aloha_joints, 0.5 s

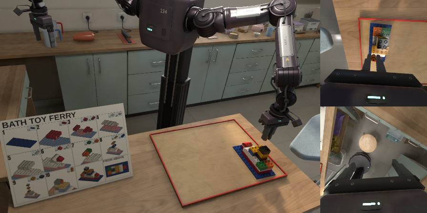R joints -34 140 25 90 -68 40 124, 512 -368 362, 0 0 -100, 0 -100 0, 110. L joints 44 119 -88 96 -49 16 -52, 165 647 146, 0 0 -100, 81 -59 0, 14. Torso joints 850. Base. Camera 1053 685 779, -68 -46 -57, -60 79 8
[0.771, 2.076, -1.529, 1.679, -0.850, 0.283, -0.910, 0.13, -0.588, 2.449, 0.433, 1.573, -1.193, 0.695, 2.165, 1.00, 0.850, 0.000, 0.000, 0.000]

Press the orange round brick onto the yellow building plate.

[0.766, 2.007, -1.603, 1.638, -0.767, 0.260, -0.893, 0.07, -0.588, 2.449, 0.433, 1.573, -1.193, 0.695, 2.164, 1.00, 0.850, 0.000, 0.000, 0.000]
